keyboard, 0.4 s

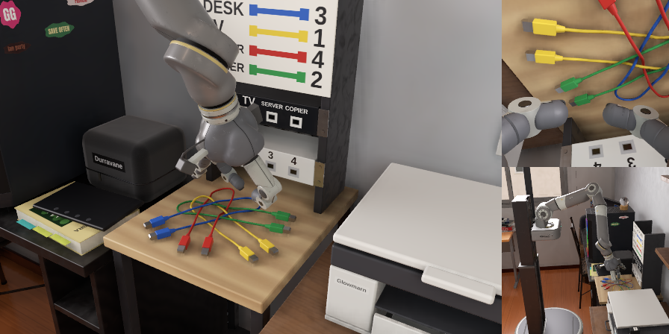R -1 403 731, 24 93 27, -64 -5 76, 32, tips 0 -28 158, 30 120 161, 0 27 160, -30 125 157. Camera 495, 0 44 90, 100 0 0

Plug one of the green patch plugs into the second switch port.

> d26 f51 w12 i2 e15 l4 index 0 -1 1
